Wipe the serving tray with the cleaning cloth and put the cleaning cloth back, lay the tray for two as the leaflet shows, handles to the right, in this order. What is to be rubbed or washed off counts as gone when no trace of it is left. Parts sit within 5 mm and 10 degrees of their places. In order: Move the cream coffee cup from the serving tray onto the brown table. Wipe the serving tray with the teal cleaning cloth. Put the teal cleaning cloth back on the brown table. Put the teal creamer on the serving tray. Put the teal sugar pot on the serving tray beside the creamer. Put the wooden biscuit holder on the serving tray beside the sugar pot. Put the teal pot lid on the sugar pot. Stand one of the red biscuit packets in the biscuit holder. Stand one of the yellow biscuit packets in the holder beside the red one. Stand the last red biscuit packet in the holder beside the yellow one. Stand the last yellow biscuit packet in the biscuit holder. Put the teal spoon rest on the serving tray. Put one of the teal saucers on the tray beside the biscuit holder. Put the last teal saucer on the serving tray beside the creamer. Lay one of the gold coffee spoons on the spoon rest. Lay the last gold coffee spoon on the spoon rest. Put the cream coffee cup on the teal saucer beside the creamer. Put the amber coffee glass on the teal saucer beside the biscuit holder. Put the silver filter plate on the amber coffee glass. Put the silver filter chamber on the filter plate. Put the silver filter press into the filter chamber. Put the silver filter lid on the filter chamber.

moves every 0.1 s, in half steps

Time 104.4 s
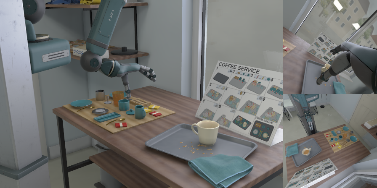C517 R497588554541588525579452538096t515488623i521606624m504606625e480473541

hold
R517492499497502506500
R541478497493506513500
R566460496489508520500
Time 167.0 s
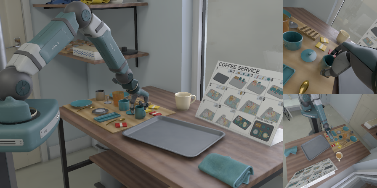C517 R493636622488598517581500558037t515511624i515583625m506544574e442519548

hold
Ri500495500
Rt500504500i500495500
Rt500503500i500495500
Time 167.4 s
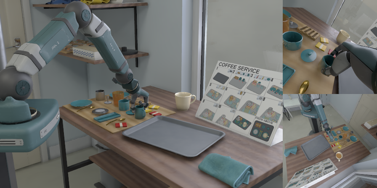C517 R493636622488598517581500558029t515517624i515577625m506544574e442519548

Rt500503500
Rt500500499i500499500
Rt500505499i500495499m500500499
Rt501509499i501491499m500500497
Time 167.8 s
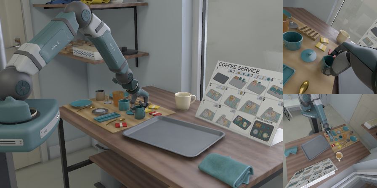C517 R493636622488598517581500558028t515517624i515576625m506544574e442519548

Rt501512498i501489498
Rm500500497
Rt501512498i501488498m500500497
Rm500500497
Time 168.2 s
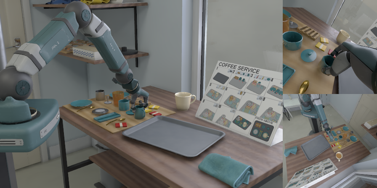C517 R493636622488598517581500558025t515519624i515574625m506544570e442519548

Rm500500497
hold
R503496497m500500497
R514476488500504500500
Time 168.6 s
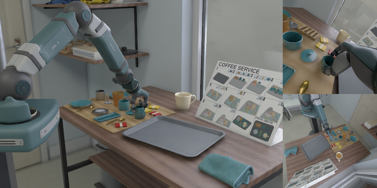C517 R493636622488598517581500558025t515519624i515574625m506544568e442519548

R532456475500506500500t500512498m500500497
R555456453499510499500
R576470437499514499500
R587486428499518499500m500501498
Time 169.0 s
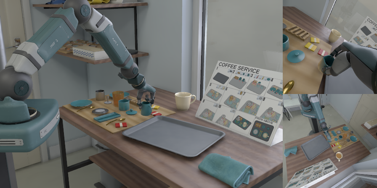C517 R501629615489598517584500554025t515519624i515574625m506544564e444514542

R589492425497518500500
R589498425496516499500
R592500425497516497500
R592500422497516497500
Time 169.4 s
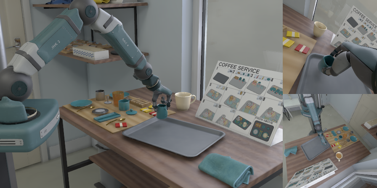C517 R522627598492598516591500542026t515519624i515574625m506545563e451515535

R592498422497516497500
R589498422497516500500
R591500423497516500500
R592502422497516497500
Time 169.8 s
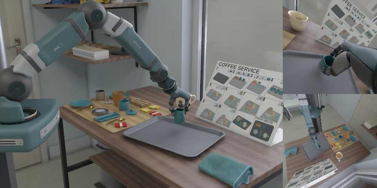C517 R540627583494599515595501531026t515519624i515574625m506545563e459519529

R591504423497514497500
R580508429497512497500
R569512441499510499500
R544514462499508499500
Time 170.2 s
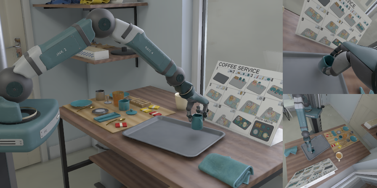C517 R555629570496599514597500523026t515519624i515574625m506545563e466525523

R521510481
R505506491
R501504496
hold
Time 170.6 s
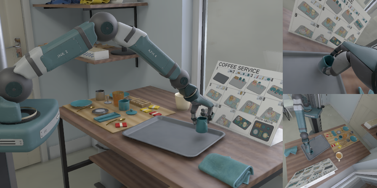C517 R560631566497599514598500520026t515519624i515574625m506545563e468528522

hold
hold
R500504500493492499500
R500512500489484498500
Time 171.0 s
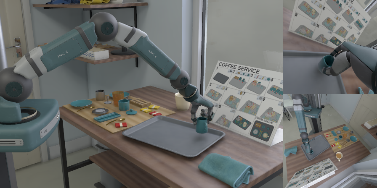C517 R560631566497599513598500521026t515519624i515574625m506545563e468528523

R499518501489484498500
R499520501490486499500
R499520501493490499500
R499520501496492499500
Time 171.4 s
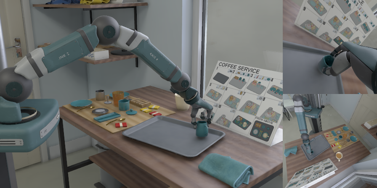C517 R560635566497600505595501532026t515519624i515574625m506545563e469531524

R499512501494490497500
R499504501490484496500
R499502501487478493500
R497502503484476493500
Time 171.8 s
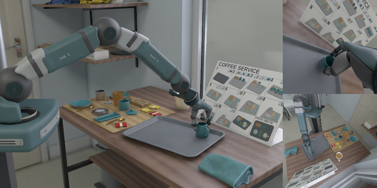C517 R560637566501600498591500542026t515519624i515574625m506545563e469532524

R497500503484474491500
R497500503484474491500t502512499
R499502501484476491500
R497502500485476489500
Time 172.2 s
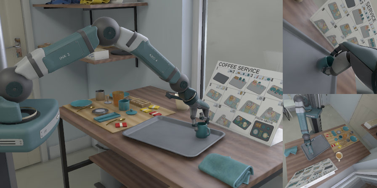C517 R559637567508599487581501558026t516519624i515574625m506545563e469532525

R496502502485478489500
R496502502487480491500
R499502501493486493500
R500500500496494496500
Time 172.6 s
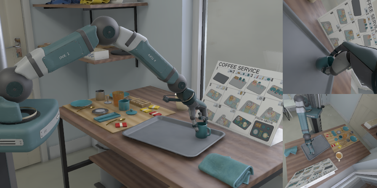C517 R559637567517597481573501569026t516519625i515574625m506545563e468531526

R500500500499498499500
hold
Rt499511498
hold
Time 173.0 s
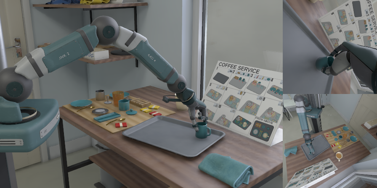C517 R559637567518596480572501570026t516519625i515574625m506545563e468531526

hold
Rt500506499i501494499
Rt501500500i500500501
Rt501498500i500502500
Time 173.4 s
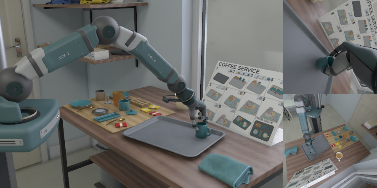C517 R559637567518596480572501570027t516518625i515575625m506545563e468531526

Rt501496500i500504500
Rt500491500i500508500m500499503
Ri500508500m500499506
Rt499495500i500504500
